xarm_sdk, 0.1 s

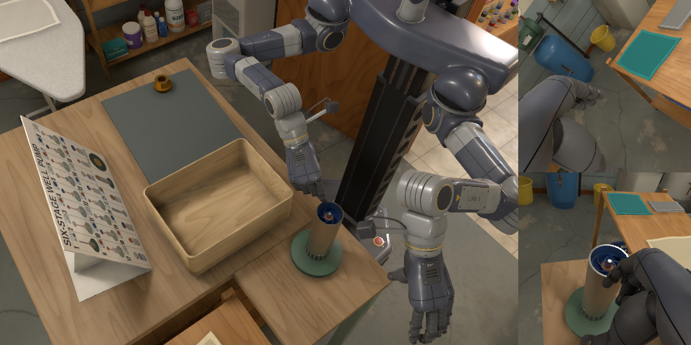R 415 116 225, -33 27 -90, 63 78 1, 43, tips 14 5 125, 15 82 126, 6 44 74, -10 41 65, -21 39 60. L 555 436 332, -1 0 -100, -50 -87 0, 96, tips 15 12 123, 21 -106 124, 4 -106 125, -13 -107 122, -28 -104 102. Base. Camera 965 439 1126, -42 -41 -81, -74 67 5
right.set_servo_cartesian([415.2, 116.0, 225.5, 179.6, -25.2, 141.5])
right.set_gripper_position(384)
right.move_thumb(14.5, 4.6, 124.5)
right.move_index(15.3, 82.3, 126.2)
right.move_middle(6.2, 43.6, 73.9)
right.move_ring(-9.7, 40.7, 65.2)
right.move_little(-21.4, 38.9, 59.6)
left.set_servo_cartesian([555.4, 436.0, 332.1, 179.9, 0.3, -29.8])
left.set_gripper_position(850)
left.move_thumb(15.1, 12.0, 123.1)
left.move_index(21.1, -105.7, 124.2)
left.move_middle(4.0, -106.2, 125.3)
left.move_ring(-12.5, -106.9, 121.6)
left.move_little(-28.1, -104.4, 102.2)
base.move(0.0, 0.0, 0.0)

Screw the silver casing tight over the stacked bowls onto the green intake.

right.set_servo_cartesian([402.5, 129.3, 224.4, 180.0, -25.1, 150.6])
right.set_gripper_position(390)
right.move_thumb(14.6, 4.6, 124.5)
right.move_index(17.1, 84.7, 126.1)
right.move_middle(6.2, 43.8, 73.6)
right.move_ring(-9.7, 39.7, 66.1)
right.move_little(-21.2, 38.9, 59.7)
left.set_servo_cartesian([555.9, 438.1, 330.8, 179.8, 0.3, -29.8])
base.move(-0.1, 0.1, 0.0)
